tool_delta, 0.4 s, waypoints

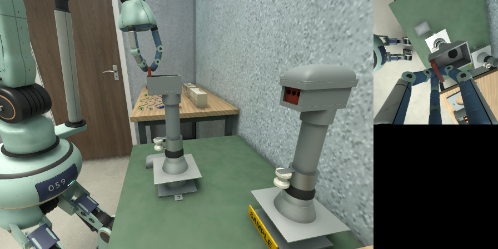R -111 15 506, 10 99 5, 71 -4 -70, 4, tips 0 -9 146, 13 7 147, -7 1 145. Base. Camera 418, -1 35 94, 100 2 0

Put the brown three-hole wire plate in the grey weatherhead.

R499500509500500500496t500509495i485488490m512498493 B500500500
